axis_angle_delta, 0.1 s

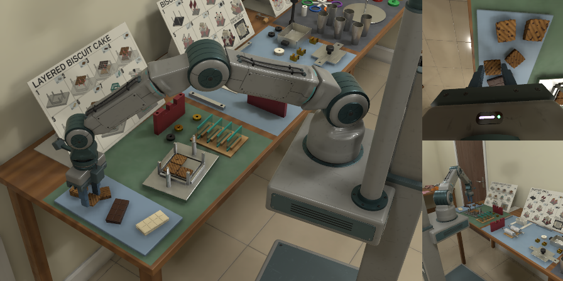R 606 379 859, 0 1 -100, -3 -100 -1, 39. Base. Camera -145 1244 1982, 32 -70 -64, -91 -42 1

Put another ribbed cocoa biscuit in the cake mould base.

position: -2.2 -3.9 3.5; rotation: -0.23 0.31 -0.92 0.5; gripper: 3.4
base: 0.0 0.0 0.0
